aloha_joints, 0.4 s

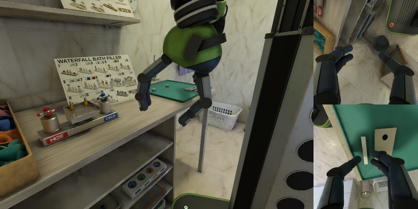R joints 81 8 72 -25 -106 -44, 105 -598 64, 6 -4 -100, 79 -61 7, 20, tips 0 -19 145, 12 18 147, -12 18 147. L joints 0 -44 136 0 -110 -1, 209 220 202, 38 0 -93, -93 0 -38, 60, tips 0 39 145, 12 -38 146, -12 -38 146. Torso joints 836. Base. Camera 164 476 314, 21 -91 -36, -98 -22 -2
[0.007, -0.767, 2.370, 0.000, -1.916, -0.012, 0.47, 0.000, 0.039, 0.145, 0.012, -0.038, 0.146, -0.012, -0.038, 0.146, 1.407, 0.134, 1.251, -0.430, -1.852, -0.775, 0.16, 0.000, -0.019, 0.145, 0.012, 0.018, 0.147, -0.012, 0.018, 0.147, 0.836, 0.000, 0.000, 0.000]

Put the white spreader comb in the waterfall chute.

[0.004, -0.767, 2.370, 0.000, -1.916, -0.009, 0.48, 0.000, 0.039, 0.145, 0.012, -0.039, 0.147, -0.012, -0.039, 0.147, 1.407, 0.137, 1.236, -0.431, -1.839, -0.768, 0.16, 0.000, -0.020, 0.145, 0.012, 0.018, 0.147, -0.012, 0.018, 0.147, 0.836, 0.000, 0.000, 0.000]
